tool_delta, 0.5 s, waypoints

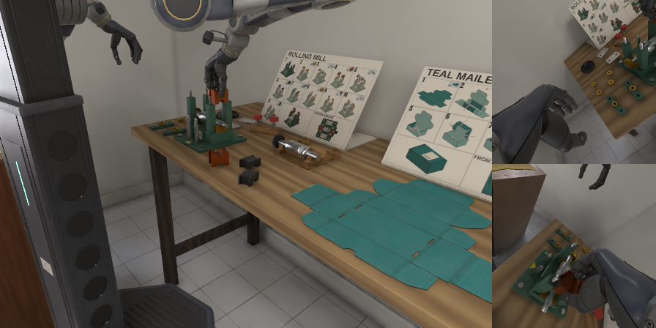R -90 234 1070, 0 100 2, -66 -1 75, 28, tips 15 24 125, 21 68 126, 4 68 126, -12 68 122, -28 64 109. L -422 168 1273, 0 100 0, -83 0 -56, 44, tips 15 -17 124, 21 -76 126, 4 -77 126, -13 -77 122, -28 -79 109. Base. Camera 411, 0 41 91, 100 0 0

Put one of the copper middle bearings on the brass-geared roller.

R500500506500500500485t500526492i499485496m501492497r500496499l500500500 L500500500500500500501t500501500i500500500m500501500r500500500l500500500 B500500500
